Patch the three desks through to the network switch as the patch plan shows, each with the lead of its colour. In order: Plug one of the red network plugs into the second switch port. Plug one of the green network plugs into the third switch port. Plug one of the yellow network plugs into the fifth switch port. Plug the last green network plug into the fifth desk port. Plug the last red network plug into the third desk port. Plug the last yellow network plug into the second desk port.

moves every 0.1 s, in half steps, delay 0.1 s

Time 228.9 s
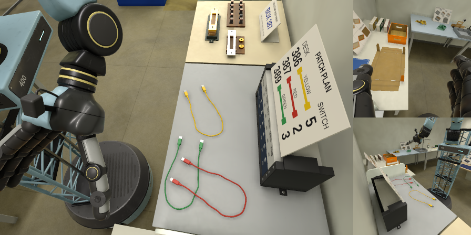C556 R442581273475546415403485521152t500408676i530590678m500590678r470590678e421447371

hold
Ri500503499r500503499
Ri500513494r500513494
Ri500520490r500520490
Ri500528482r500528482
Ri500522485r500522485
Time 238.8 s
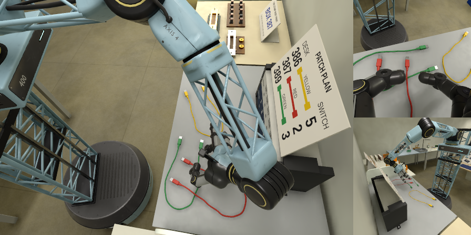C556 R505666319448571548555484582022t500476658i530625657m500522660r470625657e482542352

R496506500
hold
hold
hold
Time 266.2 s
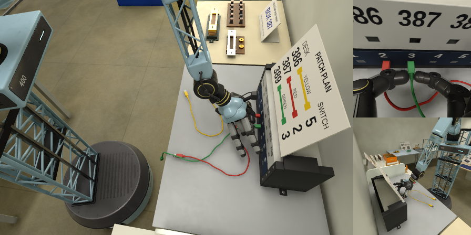C556 R559677358567572481478494403007t500483658i530626655m500513661r470626656e473521394

R468466520497480501500t500493500i500499501m500508499r500499501
R459468530497468501500
R453476543497456501500t500497500
R450482551500448500500i500502498
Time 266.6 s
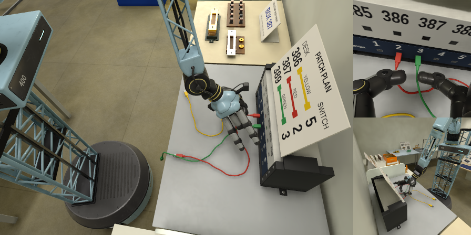C556 R552670364569572492497492400020t500477658i530623658m500521660r470625656e471512391

R449488553500444500500e502474442
R453494551500440500500e504484443
R458496549500440500500
R461500546500440500500
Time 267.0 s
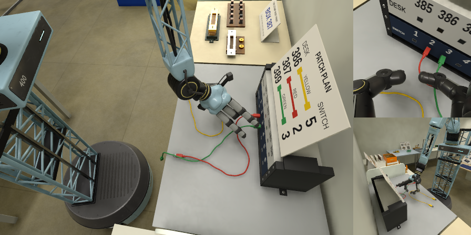C556 R541668376567572520538490408022t500476658i530623658m500522660r470625657e471506381

R463500543500440500500e508500448
R467502540500438500500e508504455
R469504540501438498500e509510461
R470506535501440498500e509514468
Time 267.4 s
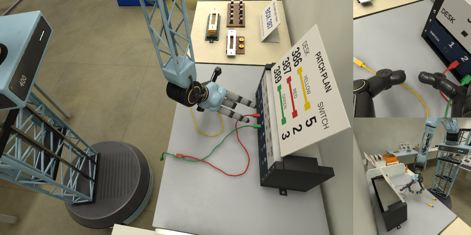C556 R533667386553572545574488433022t500477658i530623658m500522660r470625657e472505372

R471506534500440500500e509518482
R474508533498440499500
R474510533499440497500
R476510530501440498500
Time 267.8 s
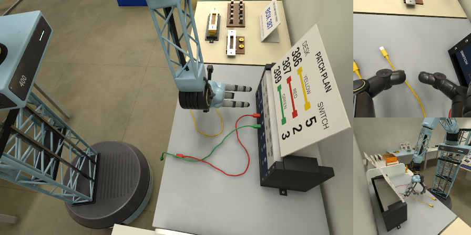C556 R526669395530572563595486471022t500477658i530623658m500522660r470625657e473509369

R477512528500442500500
R478514526500450500500
R479520525500458500500
R485524523500466500500
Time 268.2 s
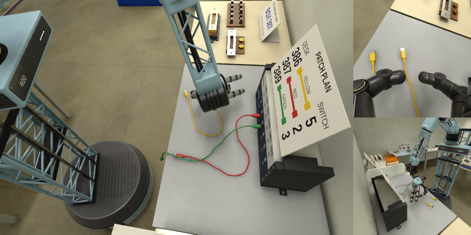C556 R520672401503572570598485511022t500477658i530623658m500522660r470625657e476515372

R489528521500474500500
R492524516500486500500
R493518510
R498510503500498500500
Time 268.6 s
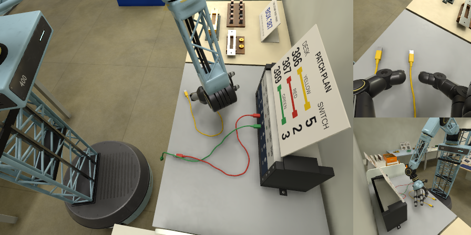C556 R518677405492572569595485526022t500477658i530623658m500522660r470625657e477522376

hold
R502500501
hold
R499500502
R498504506
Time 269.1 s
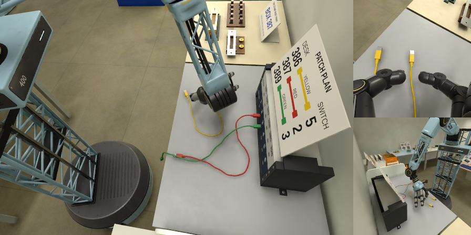C556 R518678405491572569595485527022t500477658i530623658m500522660r470625657e478524376

R499508513
R498516525
R495524533502500501500
R495530533
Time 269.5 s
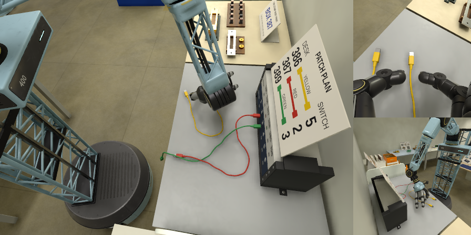C556 R517680408492572569595485527022t500477658i530623658m500522660r470625657e478525378

R496530528
R498528522
R498526518
R498522511
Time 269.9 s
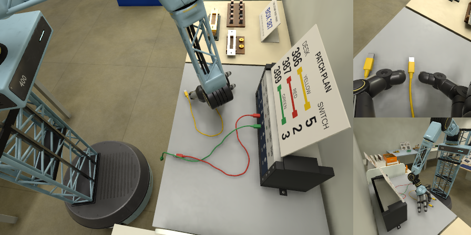C556 R516686415491571570595486527022t500477658i530623658m500522660r470625657e479531381

R497518508
R500512504
R501508503
hold
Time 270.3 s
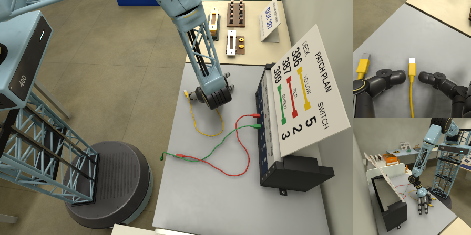C556 R516690417491571570595486527021t500477657i530623658m500522660r470625657e479534382

hold
Rt500501502i500501499m500498500
Rt500504501m500495500
Rm500495500
Ri500502498m500495500
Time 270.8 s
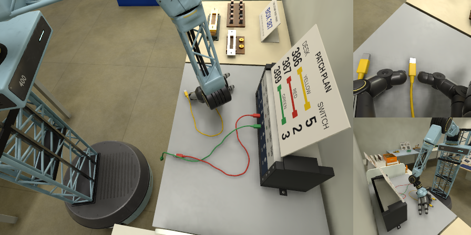C556 R516690417491571570595486527017t500479657i530623659m500519660r470625657e479534382

Rt500503501m500495500
Rm500495500
Rt500503501m500495500
Rt500501500m500496498r500499501
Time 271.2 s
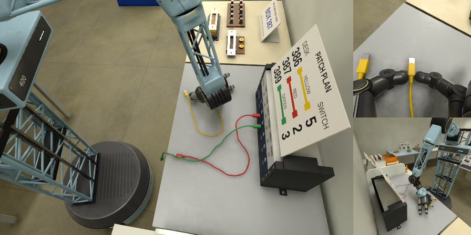C556 R516690417491571570595486527009t500482657i530622660m500514661r470625657e479535382

Rt500506497i500499500m500487492r500496504
Rt500511493i500496503m500479485r500493506
R500502500t500513492i500493506m500477484r500491507
R501494498t500515492i500494505m500477486r500490508
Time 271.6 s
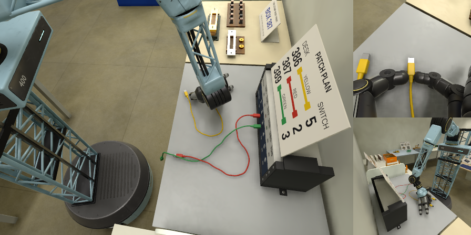C556 R516690417491571570595486527007t500482657i530616664m500513659r470619662e479535382

R503482495500504500500i500495503r500492506
R504464486502510501500t500515491i500496503r500494504
R509452472502520501500t500514492i500497502m500479487r500496502
R515448455501532503500t500510494i500499501m500483491r500496503
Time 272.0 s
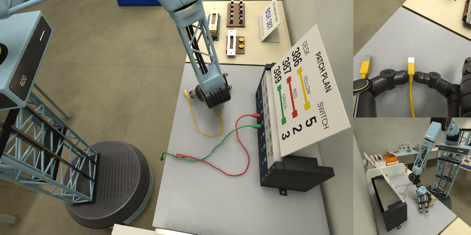C556 R517685415495571570597486521007t500482658i530607671m500512660r470609669e478530381

R518450443501542503500t500507496i500498501m500489494r500492504
R523456431501550503500i500499501m500488494r500493504
R525464425501556503500t500509495m500486492r500497502
R524470423501558503500t500511494i500503498m500483490r500496502
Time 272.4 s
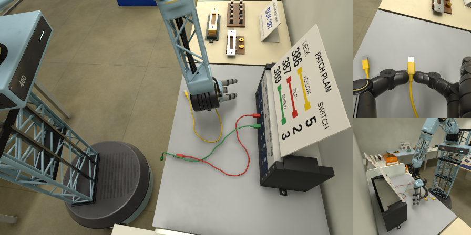C556 R522675401518571568598487488006t500482658i530605672m500512660r470602674e476518372

R524476423501558503500t500512492m500481488r500498501
R523482420501556503500t500513491m500479486r500499500
R523486420501556503500t500515490m500477484r500499500
R523492420502558501500i500499500e494486487
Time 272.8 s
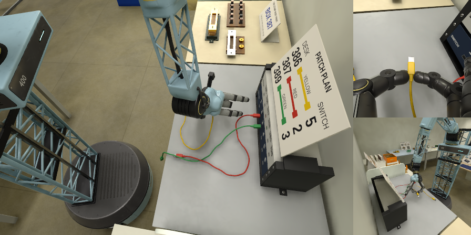C556 R528670384543571555584490447006t500483658i530607671m500512660r470600674e474509362

R522496421502558501500t500516490m500475484r500497501e497492498
R523502420502558501500i500498501r500497501e500498500
R523506420502558501500i500495503r500497501e501504506
R522512419502558501500e504510512
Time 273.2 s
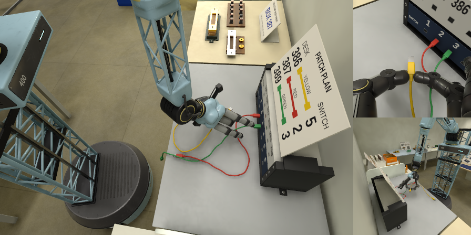C556 R533669366561571534554493416006t500483658i530606671m500512661r470597676e473507359

R520516422502558501500e506516520
R521518423503558499500e509520527
R523520427501556498500e508524532
R527522436500550500500
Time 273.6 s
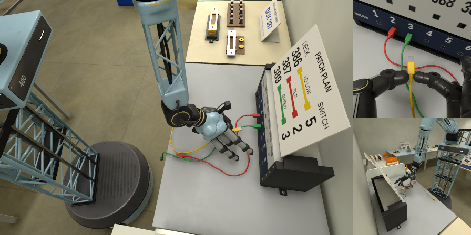C556 R538673347570572507514496401006t500483658i530601674m500512661r470595676e474509361

R533520445500542500500
R539516458498530499500
R542514472498520499500
R535508487498512499500
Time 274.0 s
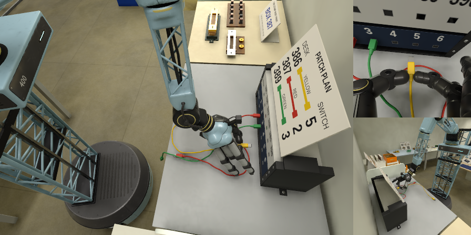C556 R545677336569572488487497401006t500483658i530601674m500512661r470595676e476515364

R525504495
R513502499t500515490m500477485r500499501
Rt500512493i500498501m500482490r500496501
Rt500508495m500488493r500495502
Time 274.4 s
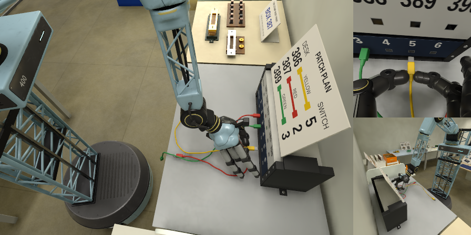C556 R550678334569571485483496402006t500483658i530601674m500512661r470595676e477517365

Rr500498501
Ri500508495m500488493r500509496
Ri500514491r500515492
Ri500514491r500515492
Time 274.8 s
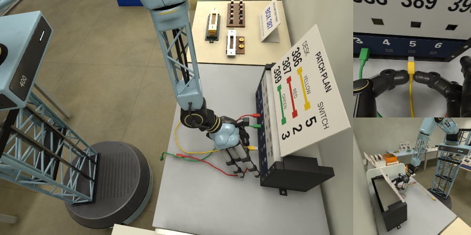C556 R550678334569571485483496402006t500483658i530603673m500512661r470596676e477518365

Ri500514490r500515491
Ri500513490r500514491
Ri500512490r500514490
Rr500511491
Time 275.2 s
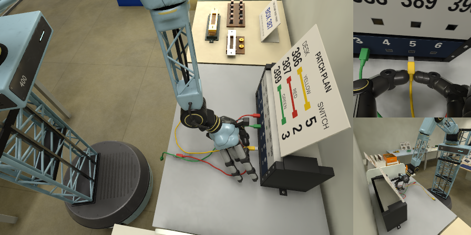C556 R550678334569571485483496402006t500483658i530620661m500512661r470614665e477518365

Rr500509493
hold
hold
R506500499502502501500
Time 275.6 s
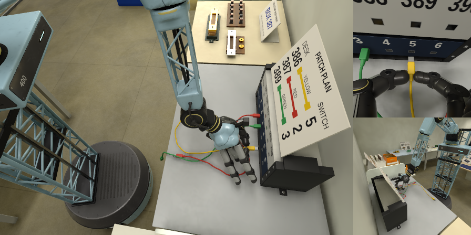C556 R550678334569571485483496402006t500483658i530626656m500512661r470625656e477518365

R511502498502504501500
R513502499502504501500
R513500499
R511498498500502500500
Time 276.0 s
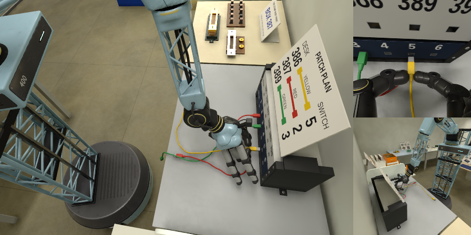C556 R552678334568572485481497402006t500483658i530626656m500512661r470625656e477518365

R509500497
R510500499
R511498498e501502506
R514498497
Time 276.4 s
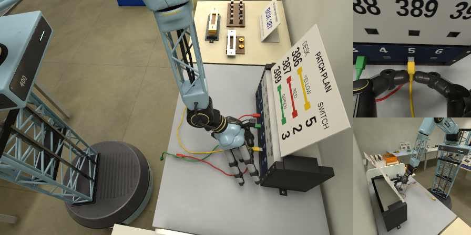C556 R554678334567572484480497402006t500483658i530626656m500512661r470625656e477519365

R518500498500500500500
R521500497
R524498496
R527500496r500501499
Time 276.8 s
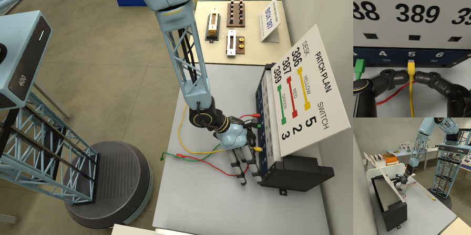C556 R556678333567572484480497402007t500483657i530626656m500513660r470625656e477519366

R527502496
R519500496
hold
R519502496
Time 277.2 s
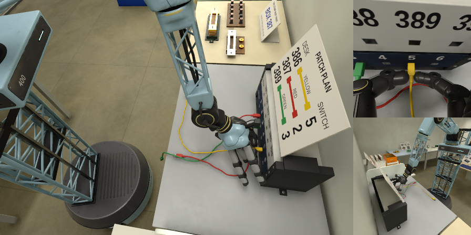C556 R557678333567572484480497402007t500483657i530626656m500513659r470626656e477519365

hold
R518502498
R511502498
R506502499
R500502500
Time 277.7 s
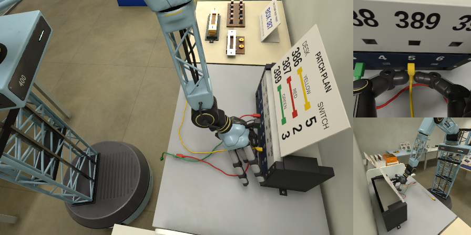C556 R557678333567572484480497402007t500482657i530626656m500513659r470626656e477519365

R497502501
hold
hold
hold
Re499498490
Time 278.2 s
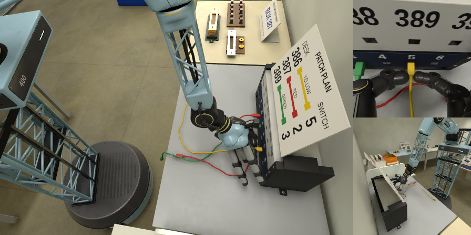C556 R557678333567572484480497402007t500482657i530626656m500512660r470626656e477519365

Re499496476
Re499496468
R498500499t500507496m500490495e499496468
Rt500503499m500496499e500496478
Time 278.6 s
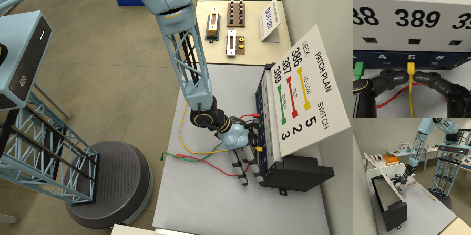C556 R557678333567572484480497402006t500483657i530626656m500512660r470626656e477519361

Rt500499500m500501500
R500498500
R500496500
R496490500t500498500m500502500
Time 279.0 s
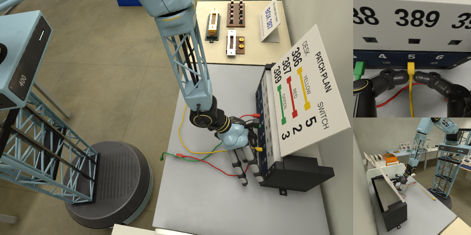C556 R557678333567572484480497402007t500482657i530626656m500513660r470626656e477518359

R487484501497498501500t500497500m500505500
R473476504493492503500t500494500i500499501m500508500r500499501
R460470507488488504500t500491501m500510500
R440470511480480506500t500493500
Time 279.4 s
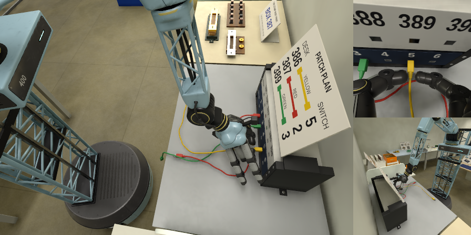C556 R554675334567572484483495402014t500479657i530626656m500517660r470626656e476514359

R424474515473474509500t500496500r500499501
R414476516469470511500t500499500e482472576
R408480517466466512500
R405486517464464512500
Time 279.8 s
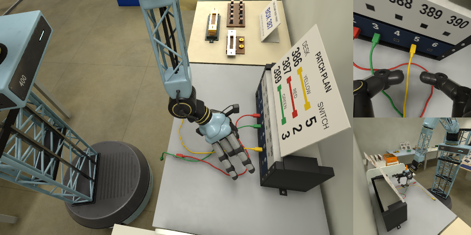C556 R538669336566573483502476403028t500473657i530625657m500524660r470625657e472506371

R405492517462464514500
R405496517462464514500e481506595
R407500518464462515500e479518598
R407504518464462515500
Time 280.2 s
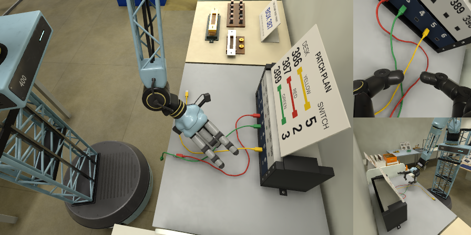C556 R517666340564575481531453418028t500473658i530625657m500524660r470625657e468505390

R407508518464462515500
R408512517464462512500
R408520517464462515500e473562609
R410524518464462515500e468574608
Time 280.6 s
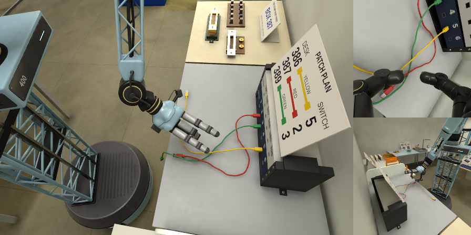C556 R497667344562576480558439446028t500473658i530625657m500524660r470625657e464512410

R411526516464462515500e461582608
R412532514466462516500e453596605
R414536516466460516500
R415542517466460516500
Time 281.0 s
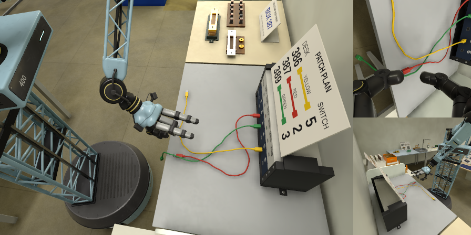C556 R477673347559578478576438483028t500473658i530625657m500524660r470625657e456529433

R418546516467460517500
R421550515467462517500e415612590
R424554515467462517500e397618586
R426558514469460518500
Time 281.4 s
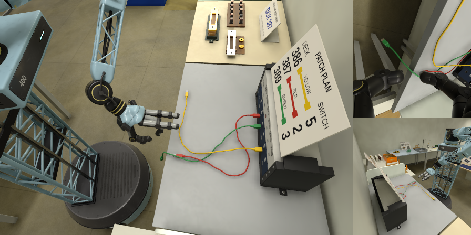C556 R459682350556579476583448522028t500473658i530625657m500524660r470625657e440553454

R431564515469460518500
R437568512468460520500
R443570511469460523500e402580537
R465572510470460524500e459546512
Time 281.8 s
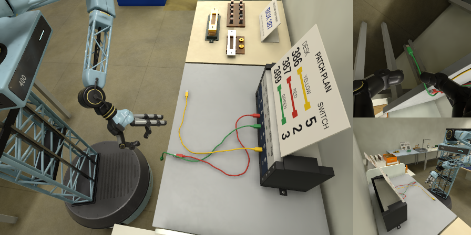C556 R444696353553581473576469557028t500473658i530625657m500524660r470625657e416577468

R490570505471462522500e513518492
R524554499478472519500e538500482
R553536496485484516500e539494480
R558528492492492512500e539496480
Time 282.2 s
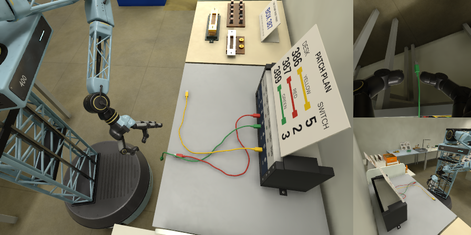C556 R442710354547583470560495580028t500473658i530625657m500524660r470625657e413585468

R544526491e533504483
R527522491e523512484
R513518494e512514489
R505510496
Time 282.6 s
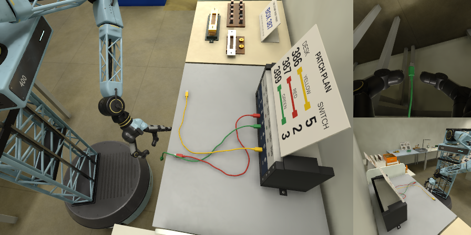C556 R451716353544584469557501582028t500473658i530625657m500524660r470625657e420586464

hold
R500500500
hold
Rt500502500m500498500
R506502499497504501500i500499501m500497499
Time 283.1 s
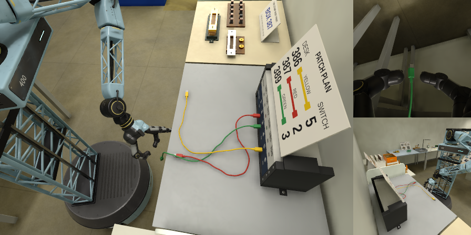C556 R452718352544584469557501582028t500473658i530625657m500524660r470625657e420587463

R512504496496506502500t500505498i500496503m500493497r500497502
R519506493495512504500t500501500i500499500m500499500r500499500
R523508491494520506500t500503499i500498502m500495498r500499501
R525508490491524506500t500499501i500503498m500502502r500503498
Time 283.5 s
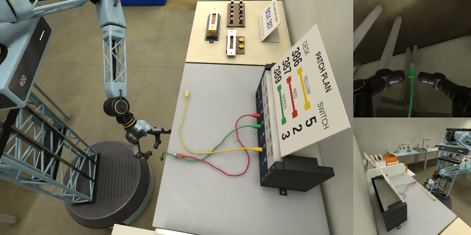C556 R454719351541584465561503579020t500476657i530622659m500520659r470622659e423584462

R524508489491522506500m500502501
R521508485494516506500
R521506485495510504500
R518506483496506502500
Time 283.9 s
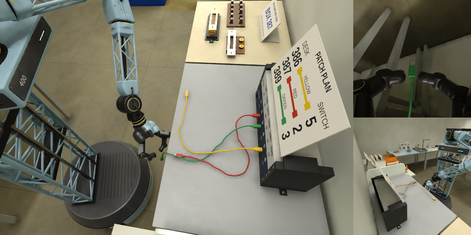C556 R459721348532583455572510569022t500476658i530624658m500521660r470624658e431578458

R514506485
R508504488
R504502493
R502502497
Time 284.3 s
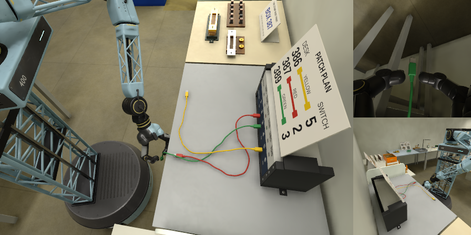C556 R462722345529583452574512566023t500476658i530624658m500522660r470624658e435579455

hold
hold
hold
Rt500504500m500497500
Rt500506500m500495500
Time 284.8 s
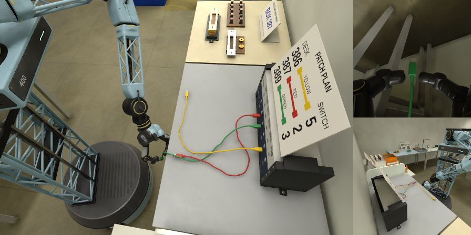C556 R462722345530583452574512567023t500476658i530624658m500522660r470624658e435579455

hold
Rt500504500m500495500
Rt500503500m500495500
Rt500503500m500495500
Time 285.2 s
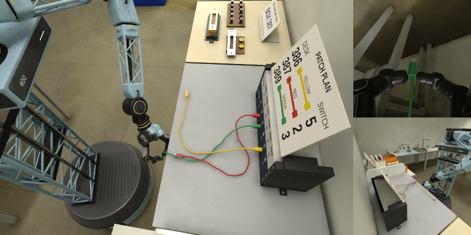C556 R462722345530583452574512567013t500481658i530624658m500517660r470624658e435579455

Rt500503500m500495500
Rt500504500m500495500
Rt500501499m500497499
Rt500507495i500498502m500488492r500498502
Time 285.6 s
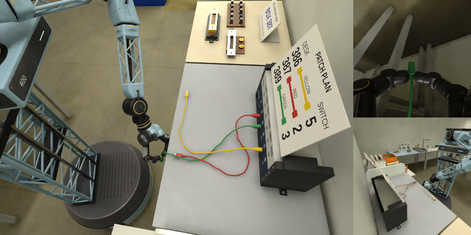C556 R462722345530583453574512567006t500483659i530624658m500513661r470624658e435579455

Rt500512491i500494505m500479485r500494505
Rt500515490i500490508m500476483r500491508
Rt500517489i500491507m500475483r500491507
Ri500492506r500492506
